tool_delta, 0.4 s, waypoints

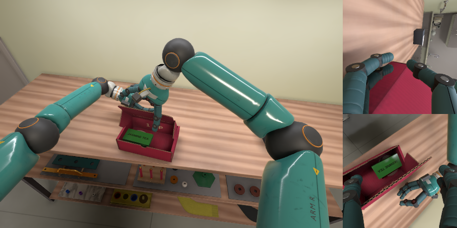R -81 368 384, -45 88 14, -71 -45 54, 126, tips 0 -76 146, 12 74 147, -12 74 146. L -52 491 532, 92 38 -11, 37 -92 -11, 22, tips 0 20 146, 12 -19 146, -12 -19 146. Base. Camera 578, 4 70 71, 100 -6 0

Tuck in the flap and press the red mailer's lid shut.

R500500500500500500500t500501499i500500500m500500500 L495502525500500500501t500500500i500500500m500500500 B500500500
